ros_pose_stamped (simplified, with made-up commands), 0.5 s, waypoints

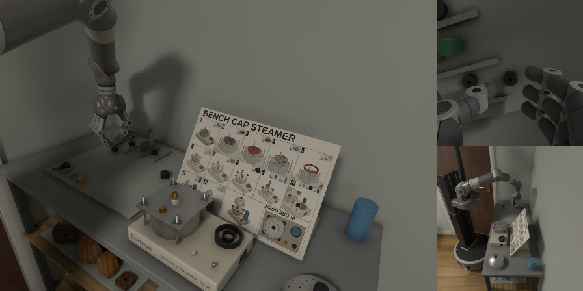R 474 485 874, 0 0 -100, -99 -14 0, 37, tips 0 -32 176, 30 29 178, 0 29 178, -30 29 178. Base. Camera 282 -511 1342, 51 73 -45, 84 -54 7
pose: {position: {x: 0.4739, y: 0.4847, z: 0.8741}, orientation: {x: -0.754, y: 0.656, z: -0.001, w: 0.001}}
gripper: {position: 0.0374}
thumb: {thumb_x: 0.0000, thumb_y: -0.0318, thumb_z: 0.1758}
index: {index_x: 0.0303, index_y: 0.0292, index_z: 0.1779}
middle: {middle_x: 0.0000, middle_y: 0.0289, middle_z: 0.1779}
ring: {ring_x: -0.0303, ring_y: 0.0294, ring_z: 0.1781}
base: {forward: 0.0000, left: 0.0000, turn_left: 0.000}

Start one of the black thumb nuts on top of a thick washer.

pose: {position: {x: 0.4739, y: 0.4844, z: 0.8340}, orientation: {x: -0.754, y: 0.657, z: -0.001, w: 0.001}}
gripper: {position: 0.0377}
thumb: {thumb_x: 0.0000, thumb_y: -0.0318, thumb_z: 0.1759}
index: {index_x: 0.0303, index_y: 0.0295, index_z: 0.1780}
middle: {middle_x: 0.0000, middle_y: 0.0293, middle_z: 0.1780}
ring: {ring_x: -0.0303, ring_y: 0.0298, ring_z: 0.1782}
